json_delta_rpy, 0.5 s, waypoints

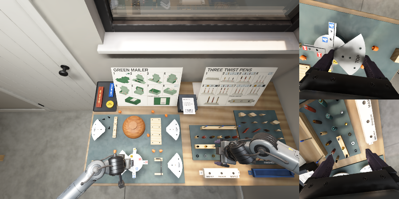R 220 -359 1029, 0 0 -100, -99 17 0, 94. L 166 147 935, 0 0 -100, 0 100 0, 85. Base. Head 0 69. Camera 216 0 1813, 36 0 -93, 0 -100 0

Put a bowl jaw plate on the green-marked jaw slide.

{"right": {"position": {"x": 0.5, "y": 0.1, "z": 0.8}}, "left": {"position": {"x": 0.0, "y": 0.0, "z": -6.0}, "rotation": {"roll": 0.0, "pitch": -0.1, "yaw": 0.0}, "grip": 0.80}, "base": {"forward": 0.4, "left": 0.0, "turn_left": 0.0}}
